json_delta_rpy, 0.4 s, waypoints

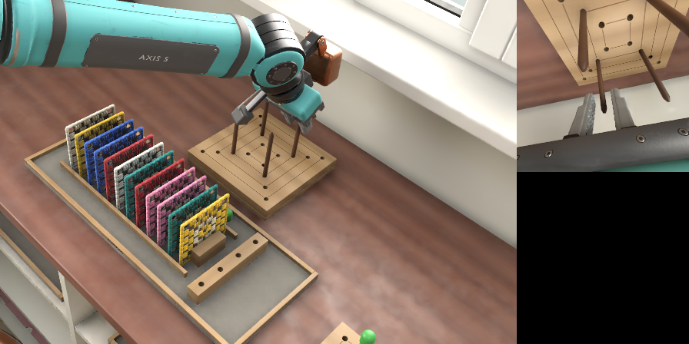R 736 -331 916, 49 -8 -87, 16 99 0, 24. Camera -34 -667 1593, 64 33 -70, 55 -83 11

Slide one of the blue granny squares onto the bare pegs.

{"arm": {"position": {"x": -4.4, "y": 3.0, "z": 48.4}, "rotation": {"roll": 0.1, "pitch": 0.3, "yaw": 0.0}}}
